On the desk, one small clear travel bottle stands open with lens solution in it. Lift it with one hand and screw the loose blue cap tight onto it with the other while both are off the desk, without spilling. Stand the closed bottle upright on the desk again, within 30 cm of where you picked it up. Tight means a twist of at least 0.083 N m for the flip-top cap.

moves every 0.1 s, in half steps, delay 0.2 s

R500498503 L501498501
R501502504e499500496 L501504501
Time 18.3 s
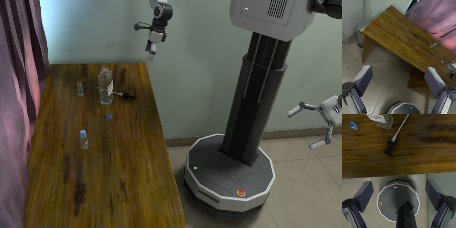C537 R487671583474596492485504599096e475574647 L603635417419555480452459578096e679537453

R503514503e499514496 L501516501e496518499
R503530503e499530496 L503532503e497534500
R501544501e489522474 L503544500e496546499
R501554501e478504443 L503554500e489552494
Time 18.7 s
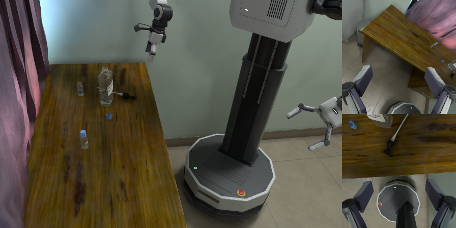C537 R488673583474596492485504599096e475576647 L603638417419556480452459578096e678539453

R501552501e483514457 L501552501e490550496
R500544500e493532482 L501546501e494546497
R501542501e497540494 L503542503e496546499
R501542504e497540494 L504542504e496546499
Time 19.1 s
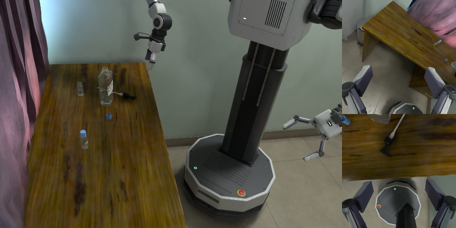C537 R487684583474596492485504599096e473580640 L603649417419556480452459578096e677548453

R501540504e499542499 L503540503e496544499
R501536501e503544506 L501538501e494542500
R501528501e518576547 L500530500e501536504
R501514501e518558544 L501514501
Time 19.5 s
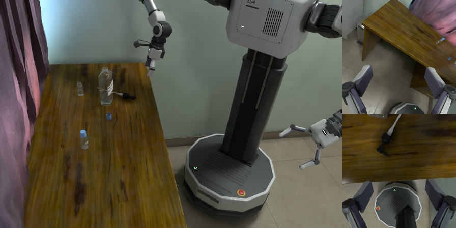C537 R487693583474596492485504599096e473589641 L604657417419555480452459578096e678558453

Re507524518
Re499494496
Re499494496
hold
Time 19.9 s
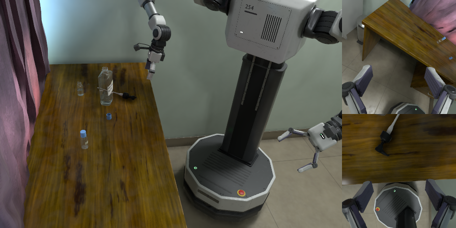C537 R488696583474596491484505599096e475600647 L603660418419555479452459578096e679562454

hold
R496500501501494501460
R492500497503484503460
R483504491508470506460
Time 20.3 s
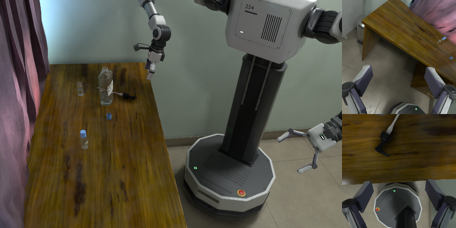C537 R487696583474596492484504599096e475599647 L603660417419555480452459578096e678562453

R476508484511458509465
R471510478517446511500
R466512474518438513500
R465512473520436512500
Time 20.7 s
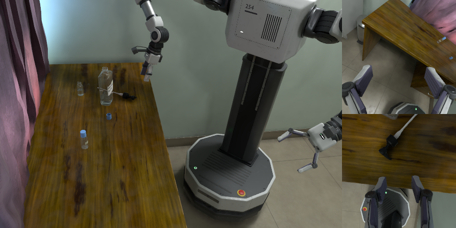C537 R483698580472596491461497592049e471590634 L603660417419556480452459578096e678562453

R465512473520436512500
R466510471521436513500
R468510470522436514500
R471510467522436514500
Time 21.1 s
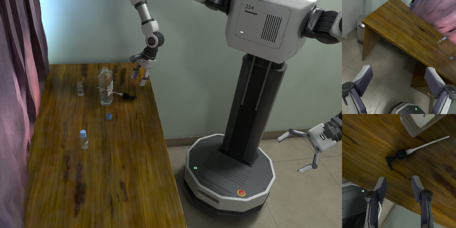C537 R476701574467594491426480564049e468583613 L603660417419555480452459578096e679562453

R471510464524436513500
R471508464525436514500
R473508464525438514500
R475508463525438514500
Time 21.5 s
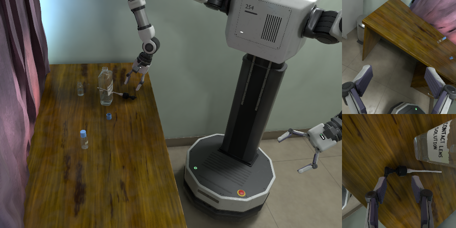C537 R469703567462592491409465521049e469581596 L603660417419556480452459578096e679562453

R475508463527438513500
R475506460528438514500
R478506460528440514500
R481504457530440513500
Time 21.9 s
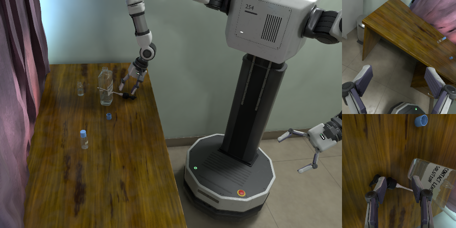C537 R464705559457590490414456472049e472581581 L603660417419556480452459578096e679562453

R482504456531440514500
R482504456531440514500
R483504457531440514500
R486502457532442513500
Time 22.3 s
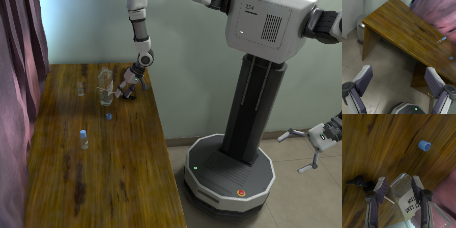C537 R460707550452587490440459431049e477581568 L603660417419556480452459578096e679562453

R488500456534442514500
R489500455534442514500
R492502455534444514500
R493502459532448513500
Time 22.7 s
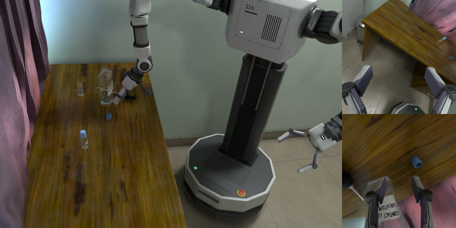C537 R457707540448585489479475406049e482583558 L604660417419555480452459578096e679562453

R495500466528456512500
R496498476520468509500
R497498486513480504500
R499498496506490503500
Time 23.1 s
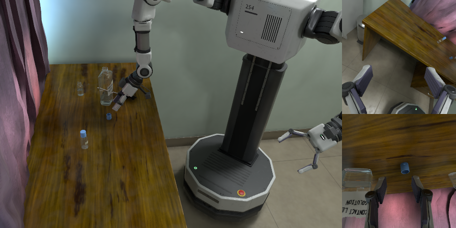C537 R455708532444582489514496401049e487585550 L604661417419555480452459578096e679562453

hold
hold
hold
hold
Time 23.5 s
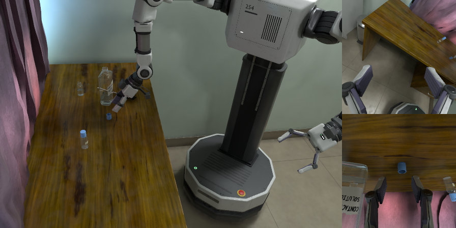C537 R455708531444582488520500402049e489585548 L604660417419555480452459578096e679562453

hold
hold
R501498504
hold
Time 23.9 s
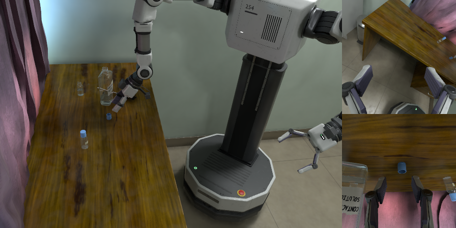C537 R455708531444582488520500402049e489585548 L604660417419555480452459578096e679562453

hold
hold
R496506499
R490516496
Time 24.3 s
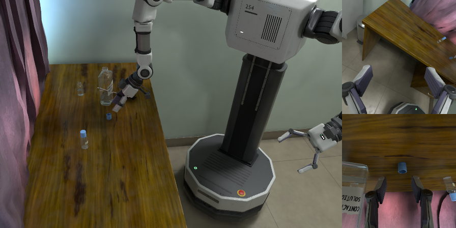C537 R455708531444582488520500402049e488585548 L604660417419555480452459578096e679562453

R482530490500498500500
R476540487
R475542488
R479534493
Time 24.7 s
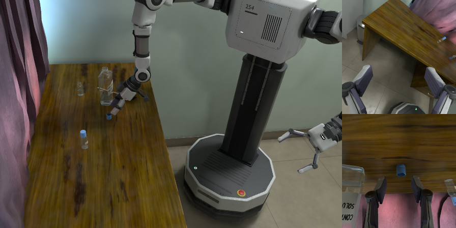C537 R452712529444582488521500402049e488589547 L604660417419555480452459578096e679562453

R484522496500498500500
R493512499
R499504501
hold
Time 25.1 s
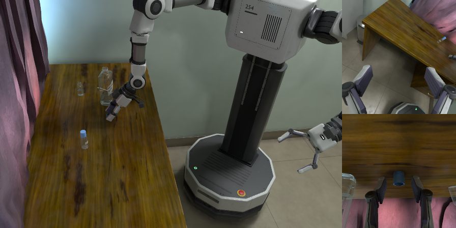C537 R448719527444582488522500402049e488597546 L604660417419555480452459578096e679562453

hold
R500498503500500500469
hold
hold
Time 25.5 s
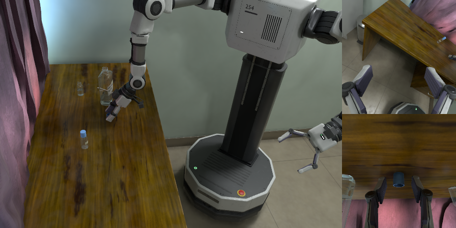C537 R448719527444582488522500402049e488597546 L604660417419555480452459578096e679562453

hold
hold
hold
R500500500500500500495
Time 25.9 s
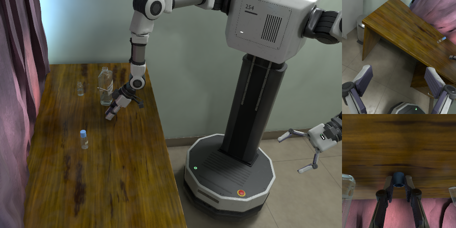C537 R448719527444582488522501402022e488597546 L604660417419555480452459578096e679562453

hold
hold
hold
hold
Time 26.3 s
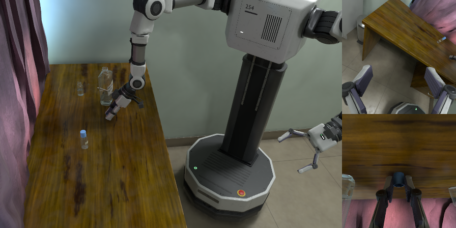C537 R448719527444582488522501402021e488597546 L604660417419555480452459578096e679562453

hold
R503492503
R504482504 L499498504500500500460
R506466503499502499500 L489498508501502501460
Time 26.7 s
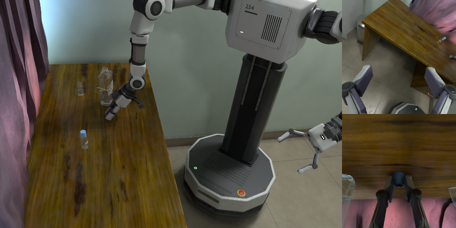C537 R448719527444582488522501402021e488597546 L604660417419555480452459578096e679562453

R510456502497502494500 L474496514503506503460
R517448492493506487500 L447494526507510507463
R526448480489512477500 L423494539511514509500
R539454465483516463500 L402494549514520511500
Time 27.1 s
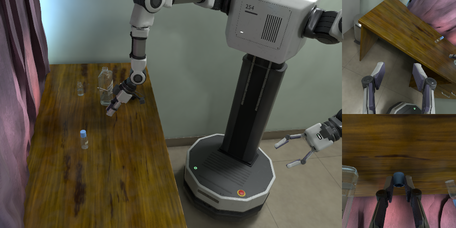C537 R450712527446583487521499402021e488591547 L600660419418555483455457578046e676562453

R549460452479520453500 L389492555517522514500
R557462441475520446500 L383492558520524514500
R563458430469518443500 L385492560520524514500
R566450421465514442500 L385492560517524514500
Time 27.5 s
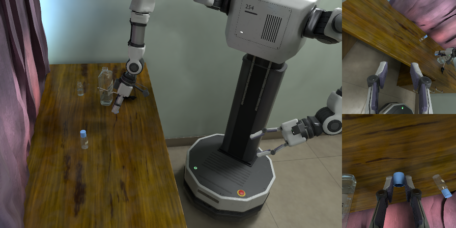C537 R458703519467593483506484402021e489579550 L579659428413549500469445578045e653561453

R569444419464512443500 L386492558517524514500
R569436413461512443500 L383492558518524516500
R567432412461508443500 L385492557520524514500
R565424414458506443500 L385492557520524514500
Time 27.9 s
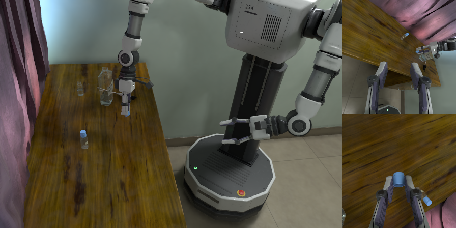C537 R471693503501593464486464408021e490572551 L555658439411540521488434574045e627565458

R562418417457504444500 L385490557518524513500
R556410420455502446500 L385492557518524513500
R552406427455500449500 L389490555517524514500
R543412441458500451500 L399492551515520513500
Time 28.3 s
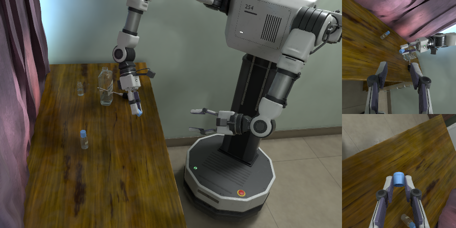C537 R484677486532574440465451420021e491569551 L531657450413528541506424565046e608576465

R534420452462500459500 L412492544514518511500
R526442469472500469500 L439494532511512509500
R516462482482500481500 L464494518507506507500
R510482493490500490500 L486494508504502504500
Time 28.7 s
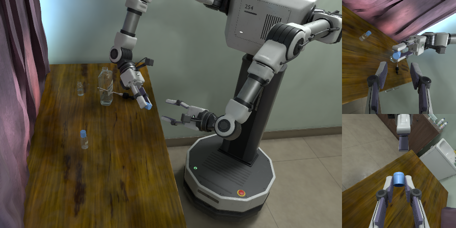C537 R491661474550543425448445434021e492571550 L510656460419517556521419555046e596592472

R506492497
hold
hold
hold
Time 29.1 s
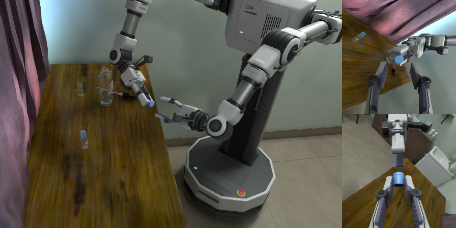C537 R493658472552535422445445438021e492572549 L507656462420514558523418552046e594597473

hold
hold
R506498500 L507496501
R507498499
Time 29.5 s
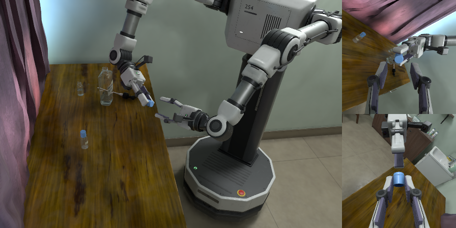C537 R493658472552535422445445438021e492572549 L507656462420514558523418552046e594597473

L507496501
hold
hold
hold
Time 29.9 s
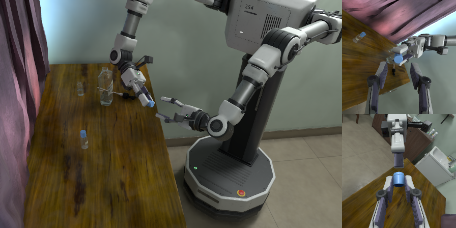C537 R493658472552535423445445438021e492572549 L507656462420514558523418552045e594597473

L497498506
L489500511
L479504521499500499500
L471506525
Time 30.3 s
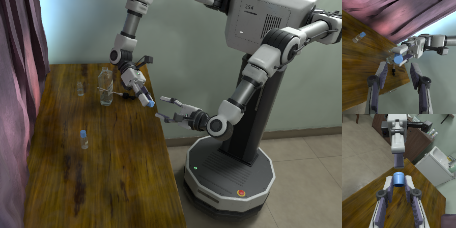C537 R493658472552535423445445437021e492572549 L506656462420514558523418552045e594597473

L471506528
L476506524
L484502515
L493500510
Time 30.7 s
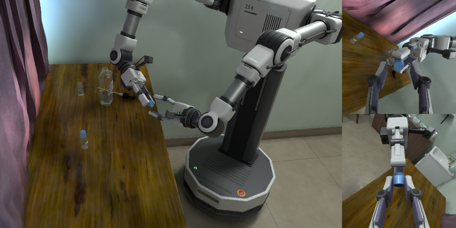C537 R493658472552535422445445438021e492572549 L500657467420515558523418552046e591600476

hold
L503498503
hold
L504498501500500500472
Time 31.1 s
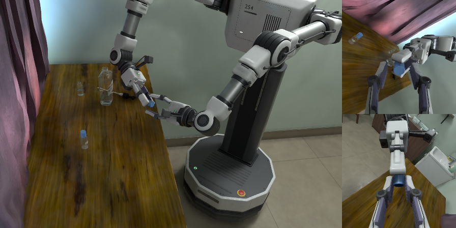C537 R493658472552535423445445438021e492572549 L498658468420515558523418552046e590601478

hold
hold
L504496501
hold
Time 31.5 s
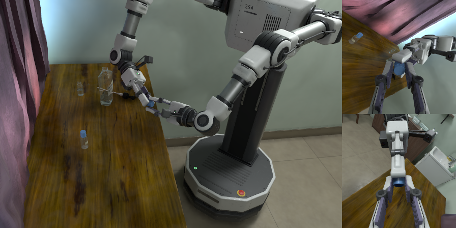C537 R493658472552535422445445438021e492572549 L498658468420515558523418552022e590601478

hold
L504498501500500500494
hold
hold
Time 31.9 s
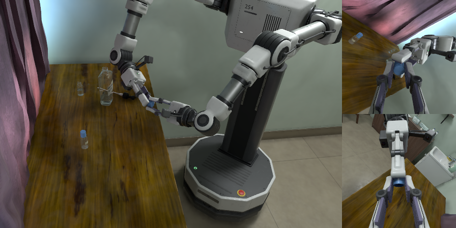C537 R493658472552535422445445438021e492572549 L498658468420515558523418552022e590601478

hold
hold
R504498501500500500524
hold
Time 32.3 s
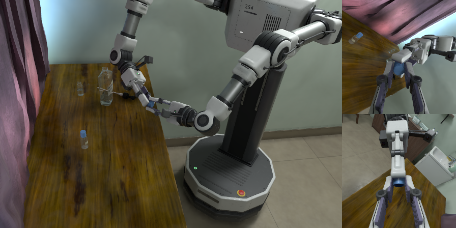C537 R493658472552535422445445438021e492572549 L498658468420515558523418552021e590601478

hold
hold
R500496506
R497492511
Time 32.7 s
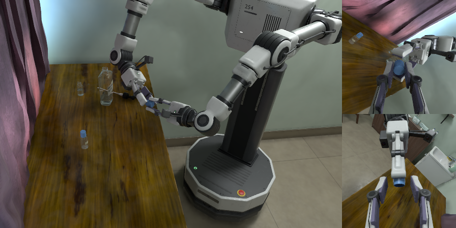C537 R493658472552535422445445438046e492572549 L498658468420515558522418552021e590601478

R486492522
R471494536500504500500
R450502552503510497500 L504496501497500500500
R430512563506516494500 L507496499496500496500
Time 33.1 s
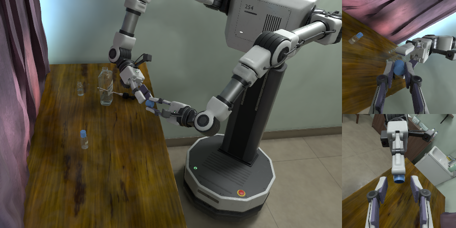C537 R491657475552535422444445438046e491571551 L498658468420515558523418552021e590601478

R414520570506522492500 L511496494493500493500
R406524573507526490500 L519496487487500487500
R397522575507530490500 L523494480483500483500
R396516577506532489500 L527494476480500477500
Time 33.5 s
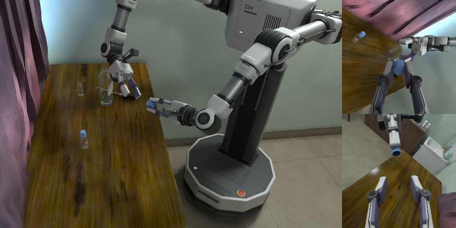C537 R475660488544535417434450444046e482573564 L499658467420520557520419555021e590599478

R396508580506532489500 L529494478479500476500
R396502582506532489500 L529492475478502477500
R399498585503532489500 L529492475478502477500
R400498587502532487500 L529492475479502476500
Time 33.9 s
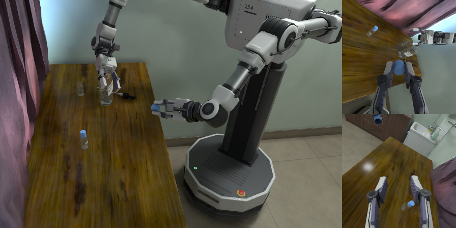C537 R453663504528536411420458458046e473578581 L504657462425540553507425566021e592590477

R402498591502532487500 L529494475479502476500
R406498595502532487500 L529496475479502476500
R411502598499532487500 L530494473478502474500
R417508601499532487500 L530494473478502474500
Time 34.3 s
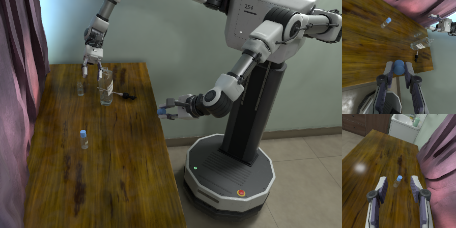C537 R432664522512535407409466476046e468583599 L509656457434559547497436576022e593582478

R424518605497532489500 L529492475479502476500
R432530608496532487500 L529494475479502476500
R447542608496530487500 L529494475479502476500
R461556609494530486500 L529494475479502476500
